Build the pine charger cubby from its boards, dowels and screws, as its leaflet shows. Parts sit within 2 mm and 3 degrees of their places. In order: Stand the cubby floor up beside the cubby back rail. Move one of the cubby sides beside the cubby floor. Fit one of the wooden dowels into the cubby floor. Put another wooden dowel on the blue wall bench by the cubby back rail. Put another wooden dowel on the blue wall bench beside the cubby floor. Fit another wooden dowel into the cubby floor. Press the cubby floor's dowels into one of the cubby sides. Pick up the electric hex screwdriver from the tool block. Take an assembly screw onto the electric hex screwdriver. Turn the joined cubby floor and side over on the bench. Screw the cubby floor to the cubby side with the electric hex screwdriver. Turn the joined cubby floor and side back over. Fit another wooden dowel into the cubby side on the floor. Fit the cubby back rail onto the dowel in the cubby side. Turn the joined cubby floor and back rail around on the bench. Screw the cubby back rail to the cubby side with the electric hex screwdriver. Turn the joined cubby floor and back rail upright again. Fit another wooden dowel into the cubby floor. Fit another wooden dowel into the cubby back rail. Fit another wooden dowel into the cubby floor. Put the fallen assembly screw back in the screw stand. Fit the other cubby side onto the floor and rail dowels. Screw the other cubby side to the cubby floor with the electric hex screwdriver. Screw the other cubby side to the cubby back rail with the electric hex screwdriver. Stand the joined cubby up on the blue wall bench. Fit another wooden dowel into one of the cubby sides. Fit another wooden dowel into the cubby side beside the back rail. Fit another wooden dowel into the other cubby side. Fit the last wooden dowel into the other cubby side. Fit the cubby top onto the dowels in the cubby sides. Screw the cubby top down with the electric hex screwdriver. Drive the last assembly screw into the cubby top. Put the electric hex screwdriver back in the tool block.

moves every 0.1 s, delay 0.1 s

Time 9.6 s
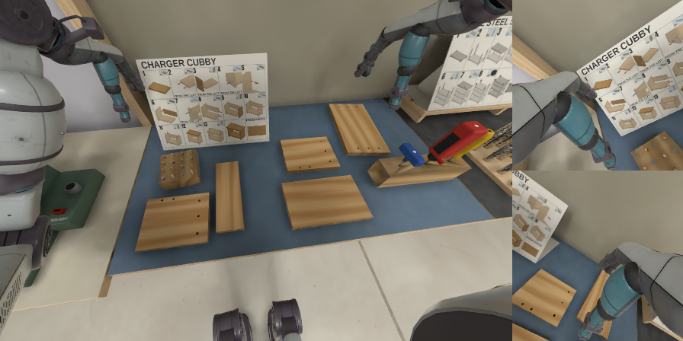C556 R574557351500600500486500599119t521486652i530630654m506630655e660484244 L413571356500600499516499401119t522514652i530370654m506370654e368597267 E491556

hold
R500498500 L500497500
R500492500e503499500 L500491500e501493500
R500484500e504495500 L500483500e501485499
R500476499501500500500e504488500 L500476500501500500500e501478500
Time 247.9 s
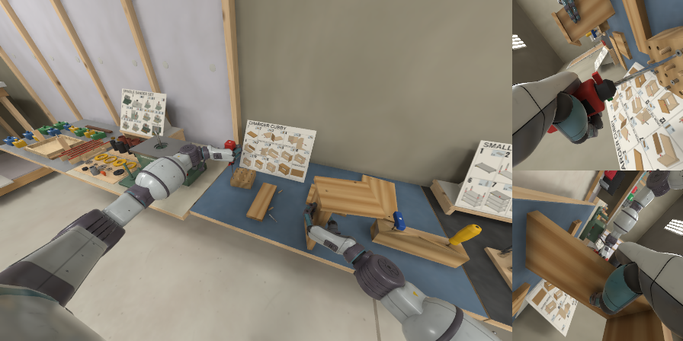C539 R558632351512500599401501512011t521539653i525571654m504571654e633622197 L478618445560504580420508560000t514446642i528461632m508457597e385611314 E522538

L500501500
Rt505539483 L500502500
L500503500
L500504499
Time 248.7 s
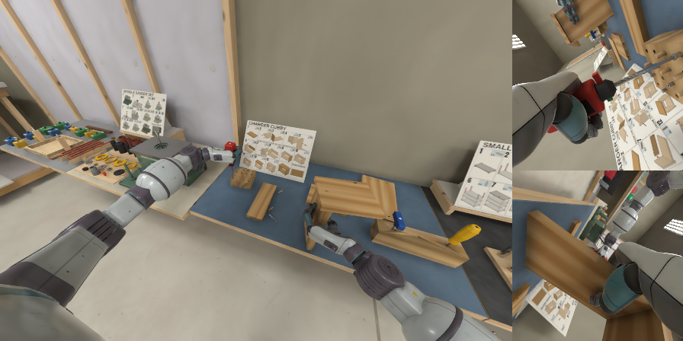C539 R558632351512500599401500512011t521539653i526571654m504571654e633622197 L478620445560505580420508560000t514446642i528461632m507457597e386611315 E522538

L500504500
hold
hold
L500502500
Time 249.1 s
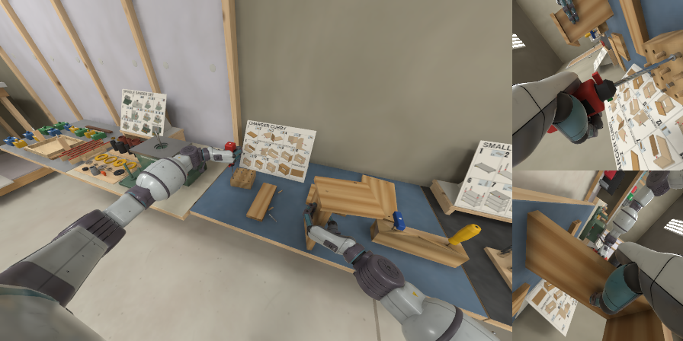C539 R558632351512500599401500512011t521539653i526571654m504571654e633622197 L478620445560505580420508560000t514446642i528461632m507457597e385611315 E522538

Rt503539483 L500500500
L500498500
L499496500
L500493500
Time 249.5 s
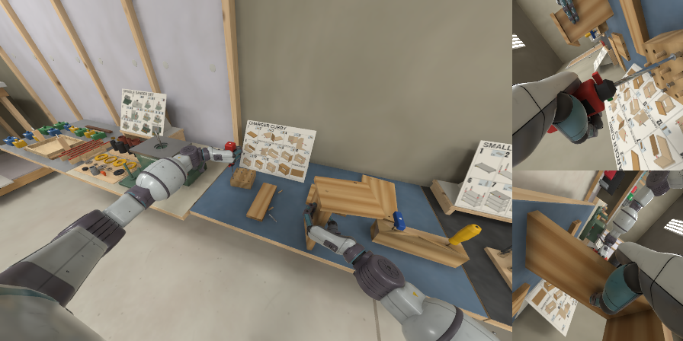C539 R558632351512500599401500512011t521539653i526571654m504571654e633622197 L478619445560505580420508560000t514446642i528461632m507457597e385611314 E522538

L500490500
L500487500
L500484500
Rt502539483i503472487 L500481500
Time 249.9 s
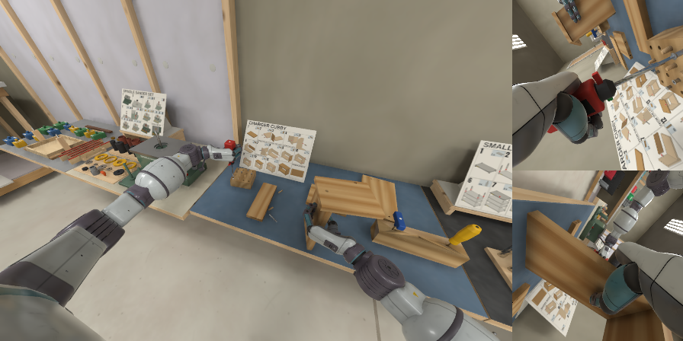C539 R558632351512500599401500512011t521539653i526571654m504571654e633622197 L478616445560504580420509560000t514446642i528461632m508457597e385610314 E522538

L500481500
L499481499
Rt501539483i500474488 L500481499
L500483500
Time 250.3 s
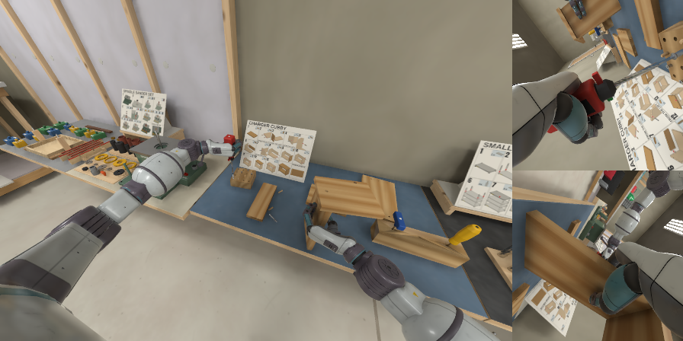C539 R558632351512500599401500512011t522539653i529571655m505571654e633622197 L478609445560504580420508560000t514446642i528461632m508457597e383607315 E522538

Rt500539483i499476489 L500484500499500500500
Ri495479491 L500489500
Ri493481492
hold
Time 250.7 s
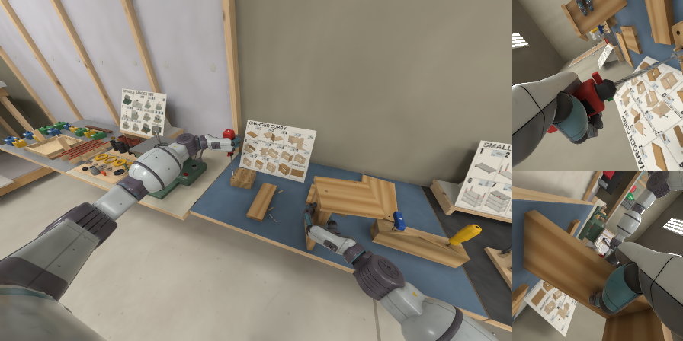C539 R558632351512500599401499512011t522539653i538571655m505571654e633623196 L478602445560504580420509560000t514446642i528461632m508457597e381605316 E522538

Rt503538484i495476490
L500499499
Ri497474489 L508492489500502500500
Ri501472487 L521483476500504500500
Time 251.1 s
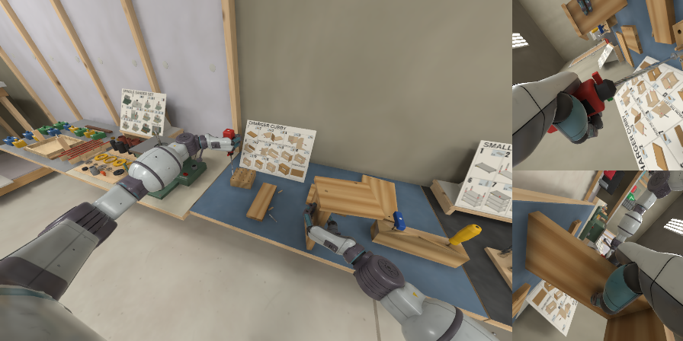C539 R558632351512500599401500512011t519540653i528572655m504571654e633622196 L478602445560504580420509560000t514446642i528461632m508457597e381605316 E522538

Ri502470486 L531476466499506501500
Ri504468485m502491495 L533475462499506501500
Rt500538483i501470486m501492496 L532475462499507500500
Ri498473488m501492496 L532477463500507500500
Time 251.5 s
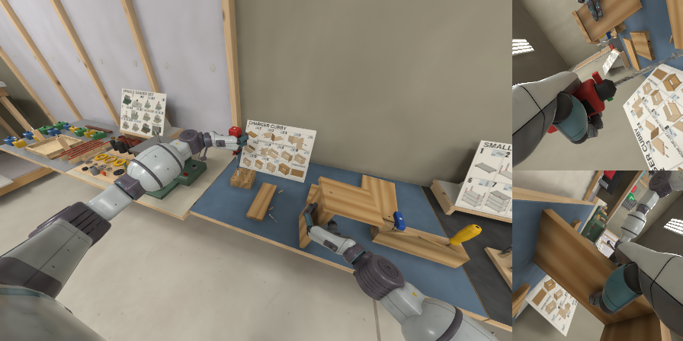C539 R558632351512500599401500512011t524540653i531573655m505569653e633623196 L489594433565504576424509565000t514446642i528461632m508457597e377603314 E522538

L532476464500507500500
L533476464500507500500
L532475464499507500500
L533476464499508500500
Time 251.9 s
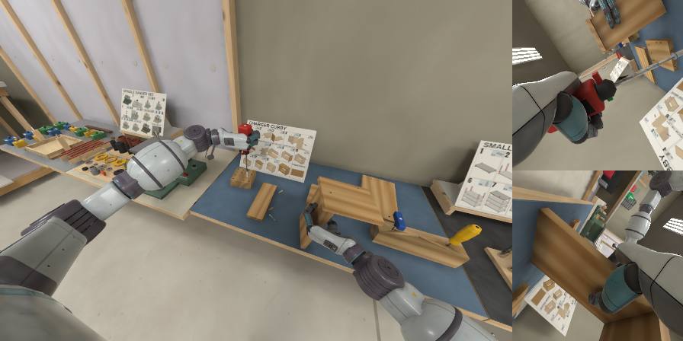C539 R558632351512499599401499512011t525540653i533573655m505569653e632623196 L503585418572503570430509571000t514446642i528461632m508457597e376600315 E522538

L532475465500508500500
L533475465500507500500
Rt496538483i496474488 L532475465500507501500
L532476464499507501500
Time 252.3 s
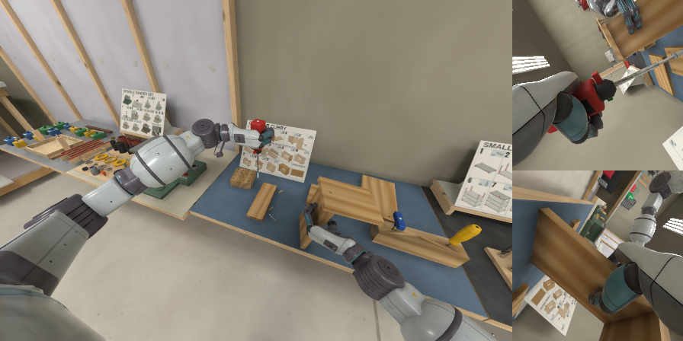C539 R558632351512499599401499512011t525540653i533573655m505569653e632623196 L516575403578502563438510577000t514446642i528461632m508457597e377597318 E522538

L532476464499507500500
L533476464500507500500
L533475465500507500500
L533475465500507501500
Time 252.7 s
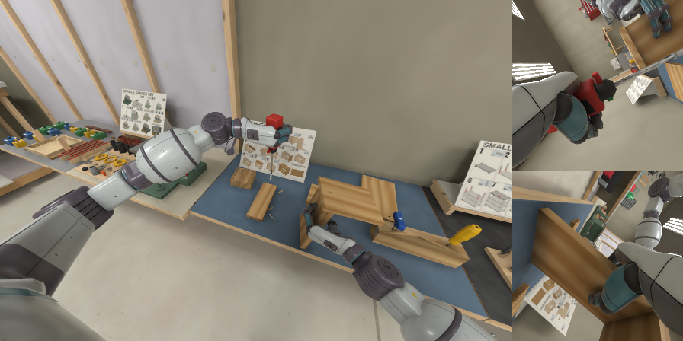C539 R558632351512499599401499512011t525540653i534573655m505569653e632624196 L530565388583502555445510583000t514446642i528461632m508457597e381594322 E522538

L533476464499507501500
L532475464500507500500
L532475464500507500500
L532476465500507501500
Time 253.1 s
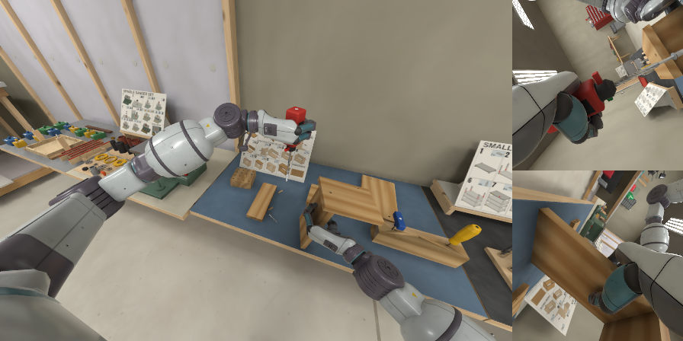C539 R558632351512499599401499512011t525540653i534573655m505569653e632624196 L544555373588502547453510588000t514446642i528461632m508457597e388590329 E522538

L527484470500506501500
L521496477499505500500
L512503487499503500500
hold
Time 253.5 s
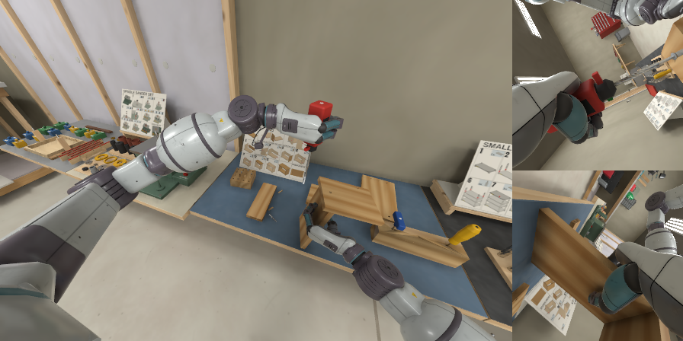C539 R558632351512499599401499512011t525540653i534573655m505569653e632624196 L555549360592502540460510591000t514446642i528461632m508457597e395587335 E522538

Rt495538483i495473487
hold
L500500500500500501500
Ri493475489m501492497
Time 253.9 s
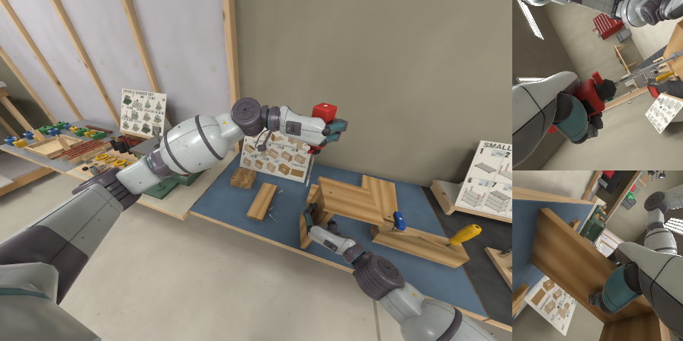C539 R558632351512499599401499512011t525540653i536573655m505569653e632624196 L557550359592502539461510591000t514446642i528461632m508457597e397588335 E522538

L497499501
Ri493473488 L486496503
L475493505
Ri496471487m501491496 L469491506
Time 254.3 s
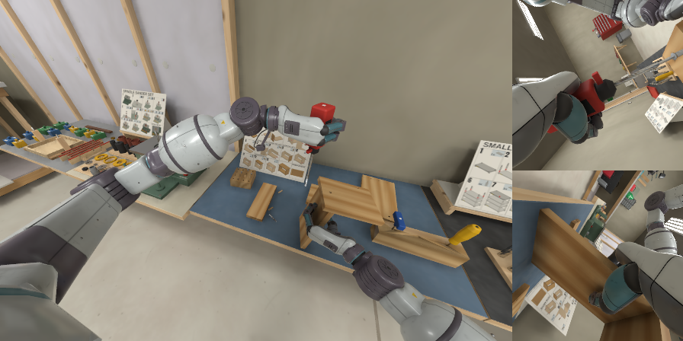C539 R558632351512500599401499512011t523540653i533574655m506570654e632623196 L554549359592502539461510591000t514446642i528461632m508457597e394588334 E522538

Ri498470486 L472492505
L484496503
hold
Rt499537484i500469486
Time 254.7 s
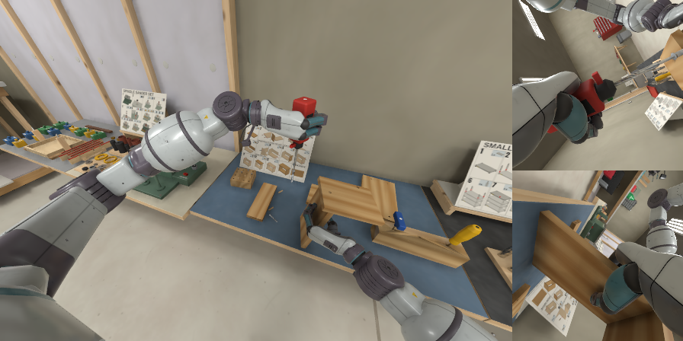C539 R558632351512500599401500512011t520540653i528574655m506570654e633623196 L544547361592502539461510591000t514446642i528461632m508457597e387587330 E522538

hold
hold
Ri497471487m500489495
hold
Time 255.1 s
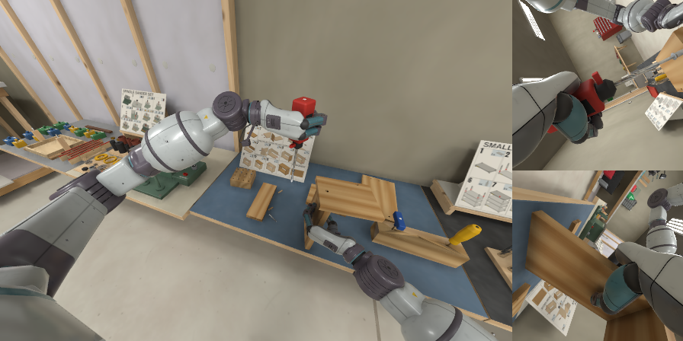C539 R558632351512500599401500512011t519540653i532572655m506572655e632623196 L544547361592502539461510591000t514446642i528461632m508457597e387587330 E522538

hold
Rt502537485i497474488m501487494 L513501498
L526502497500500502500
Rt503537484i498472487 L534503496
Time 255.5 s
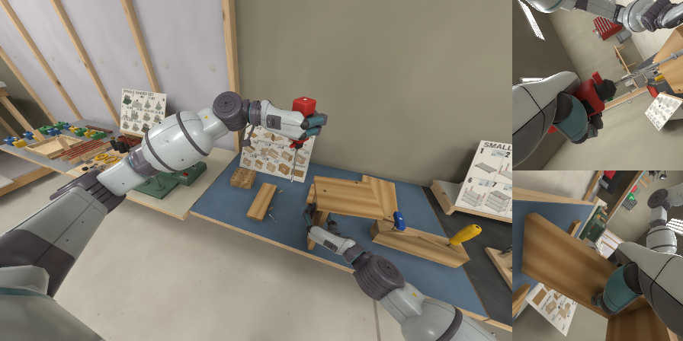C539 R558632351512500599401500512011t518540652i530572655m505572655e633623196 L546547361592502539461510591000t514446642i528461632m508457597e389587331 E522538

Rt505537484i503470486 L534504497
L533504497
Ri499472487 L532503497499500502500
L533503497
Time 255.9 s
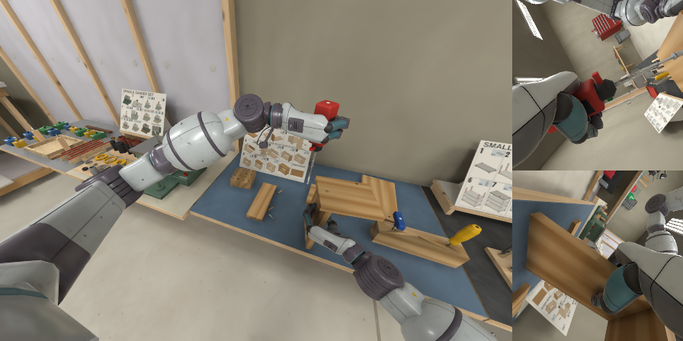C539 R558632351512500599401500512011t518540653i529572655m506571655e632623196 L560549360592503539461509592000t514446642i528461632m508457597e399586337 E522538

L532504497
L525507497500500502500
L515508498
L506507499
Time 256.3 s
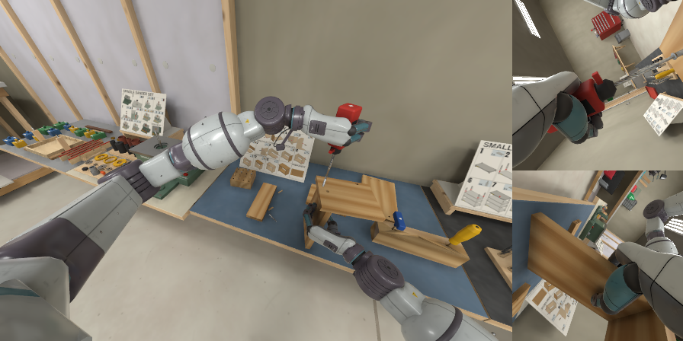C539 R558632351512500599401500512011t518540653i528572655m506571655e632623196 L572551359592504539461509592000t514446642i528461632m508457597e410585341 E522538

L501503499
hold
Rt505538484i501471486
hold
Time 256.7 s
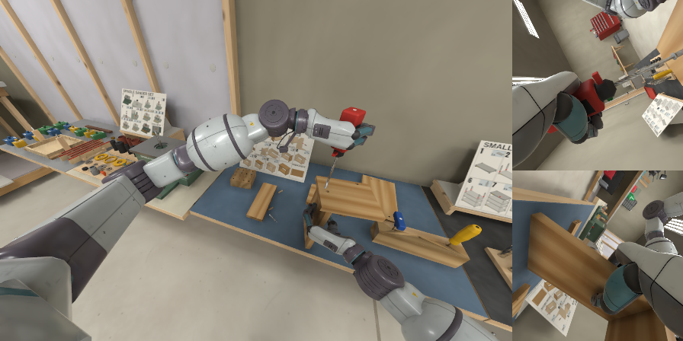C539 R558632351512500599401500512011t518540653i528572655m506571655e633622196 L574553359592504539461509592000t514446642i528461632m508457597e411586341 E522538

hold
hold
L500499500
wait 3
R500501500
R500502500
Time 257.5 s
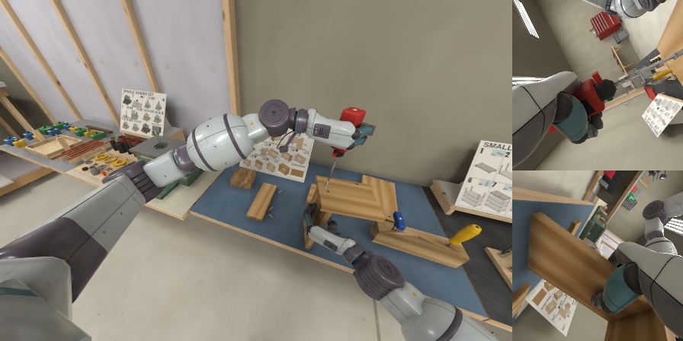C539 R558632351512500599401500512011t519540653i528572655m506571654e633622196 L574553359592504539461509592000t514446642i528461632m508457597e411586341 E522538

hold
Rt506538484
hold
hold
R493501499500503499500
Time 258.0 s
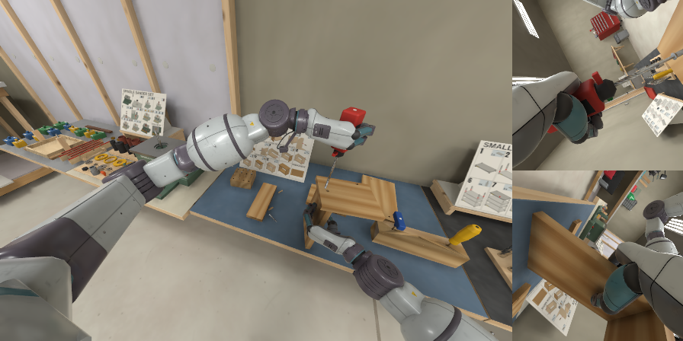C539 R558633352512500599401500512011t519540653i528572655m506571655e632623197 L574553359592504539461509592000t514446642i528461632m508457597e411586341 E522538

R487502500500506499500 L500499499
R488501500
R495501499499502500500
Rt509538484i500473487
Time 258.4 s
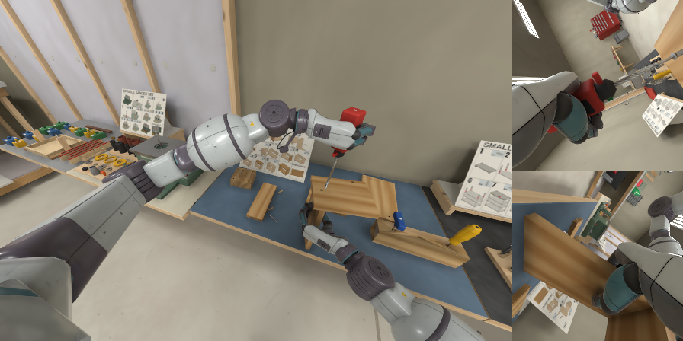C539 R555633352517500598402501517011t517539653i529571654m506571655e630626198 L575553359592504539461509592000t514446642i528461632m508457597e412586341 E522538

hold
R499501498
Ri497474488m500488494 L497500501
L495501502
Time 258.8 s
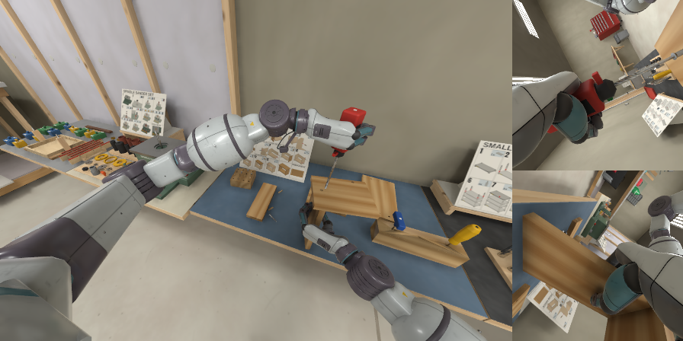C539 R555632352518500598402500518011t519539653i532571654m506571655e630625199 L574553359592504539461509592000t514446642i528461632m508457597e412586341 E522538

L493501502
Ri496475488 L494501502499500500500e496506496
L494501502
L494501502499500501500
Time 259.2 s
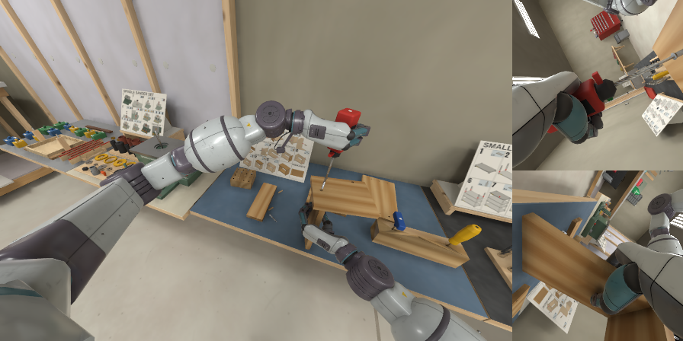C539 R555633352518500598402500518011t519539653i528571654m505571655e630625199 L572554360592504539461509592000t514446642i528461632m508457597e410588340 E522538

Rt509539484i503472487
hold
hold
hold
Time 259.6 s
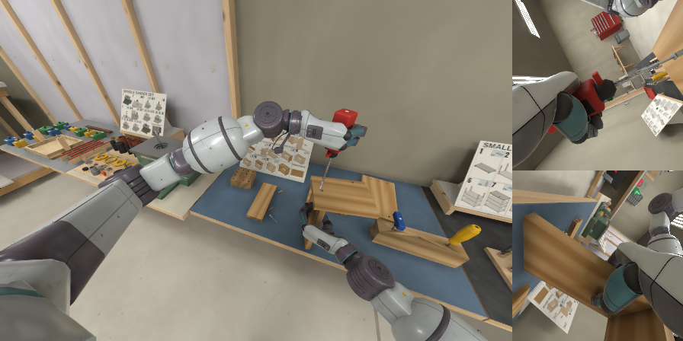C539 R555633352518500598402501518011t519539653i528571654m505571654e630625199 L571554360592505539461509592000t514446642i528461632m508457597e409589340 E522538

L502500500
L504501499
L504502499
L503503499
L501505499
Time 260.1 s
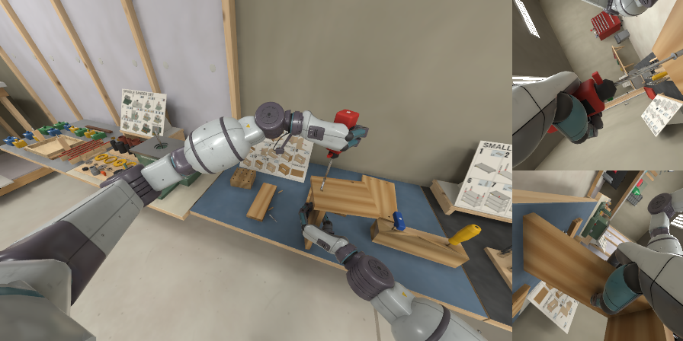C539 R555633352518500598402501518011t519539653i528571654m505571654e630625199 L572555360592505539461509592000t514446642i528461632m508457597e410589340 E522538

L500506499
L500504500
Rt509539483i501473487m501489494
hold
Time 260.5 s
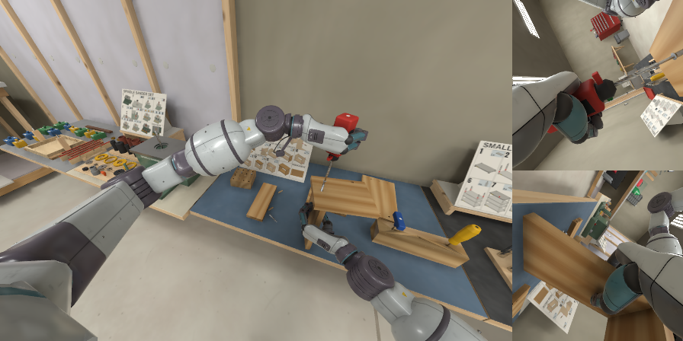C539 R555633352518500598402501518011t519539653i528571654m505571654e630625199 L572557360592505539461509591000t514446642i528461632m508457597e410590339 E522538

hold
L499502500
L499505500
L499507500
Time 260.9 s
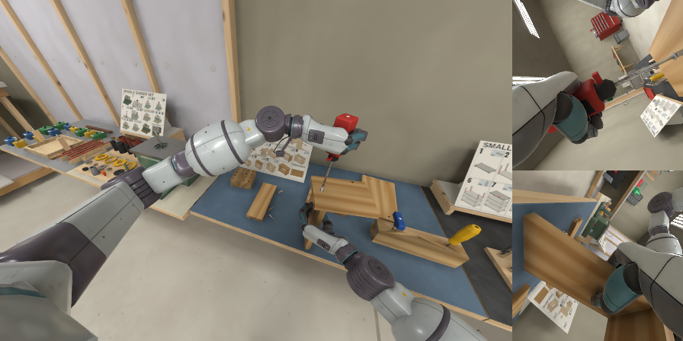C539 R555633352518500598402501518011t519539653i527571654m505571654e630625199 L572558360592505539461509591000t514446642i528461632m508457597e410590339 E522538

L499506499
L499506499499500500500
L500506500
L500507500
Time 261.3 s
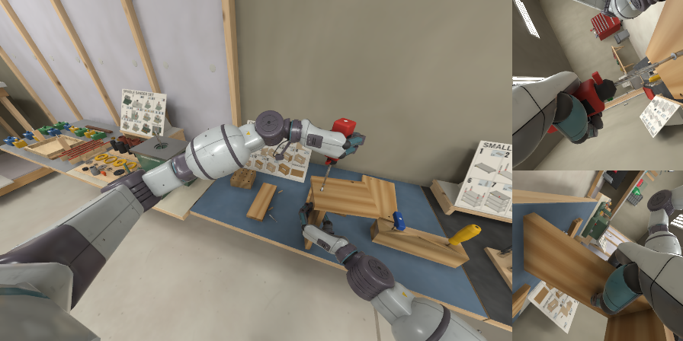C539 R555633352518500598402501518011t519539653i527571654m505571654e630625199 L572560360592505539461510591000t514446642i528461632m508457597e409592338 E522538

L499506500
L499507500
hold
hold
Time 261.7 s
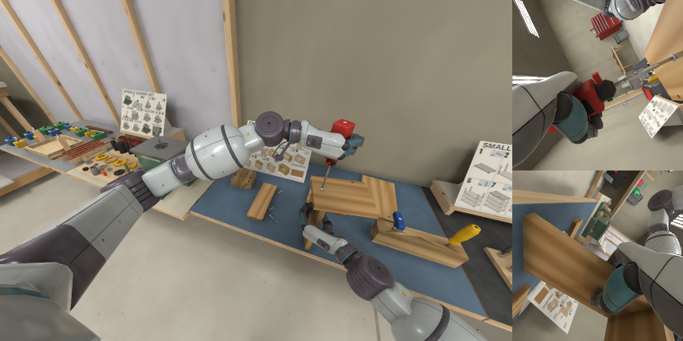C539 R555633352518500598402501518011t519539653i527571654m505571654e631625199 L572561360592506539460510591000t513446642i528461632m507457597e409592338 E522538

L501506500
hold
hold
hold
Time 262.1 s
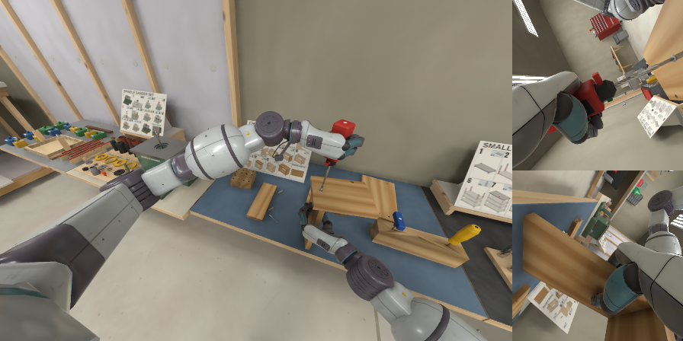C539 R555633352518500598402501518011t519539653i527571654m505572654e631625199 L572562360592507539460510591000t513446642i528461632m507457597e409592338 E522538

hold
hold
L500504499
L498504498500501498500
